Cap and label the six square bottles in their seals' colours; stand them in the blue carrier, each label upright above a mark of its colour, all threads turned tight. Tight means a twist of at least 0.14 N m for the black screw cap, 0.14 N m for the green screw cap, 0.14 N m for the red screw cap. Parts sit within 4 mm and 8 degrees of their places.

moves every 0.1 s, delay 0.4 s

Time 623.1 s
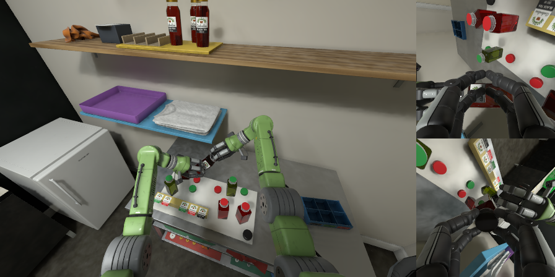C540 R507635378429570499441440445024t519482646i518523647m482520646r482485646e549606302 L489646364575563519435575507000t518506646i518493646m482493646r482507646e446623276

Ri502477491m502478491r502522490 L501498499496495504500
Ri502477491m502478491r502522490 L503496499491492506500
Ri502477491m502478491r502522490 L505495500489490508500
Ri502477491m502478491r502522490 L505495500489489509500
Ri502477491m502478491r502522490 L505496501489489509500i500504498
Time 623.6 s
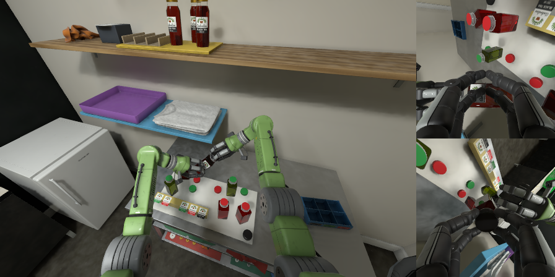C540 R507635378429570499441440445024t519482646i518523647m482520646r482485646e549606302 L489646363575564519434575507000t518506646i518493646m482493646r482507646e446623276

Ri502477491m502478491r502522490 L505496501489490508500
Ri502477491m502478491r502522490 L504497502491492507500
Ri502477491m502478491r502522490 L503499503494494505500i500504499
Ri503477491m502478490r502522490 L502500504496496504500
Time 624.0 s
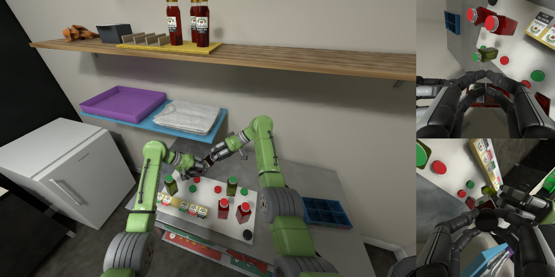C540 R507635378429570499441440445024t519482646i518523647m482520646r482485646e549606302 L491645364563575519426566484000t518506646i518493646m482493646r482507646e449618278

Ri503477491m502478491r502522491 L502501504496496503500
R500498498i503477491m502478491r502522491
Ri503477491m503478491r502521491 L500500501499499501500
Ri503477491m503478491r503521491
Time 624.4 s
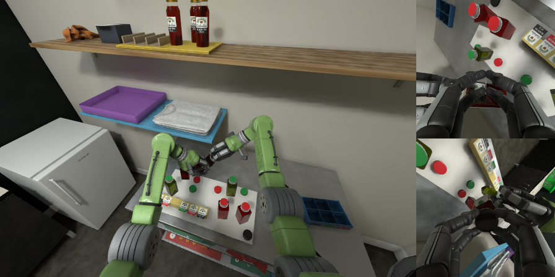C540 R507635378429571499441441445024t519482646i518523647m482520646r482485646e548606302 L492644365555582516424557470000t518506646i518493646m482494646r482507646e451615281

Ri503477490m503478490r503521491 L500500499
Ri503477490m503478490r503521491 Lt500499500i500501500m500499500r500504499
Ri503477490m503478490r503521491 Lt500499500i500501500
Ri503477490m503478490r503521491 Lt500499500i500501500r500504499
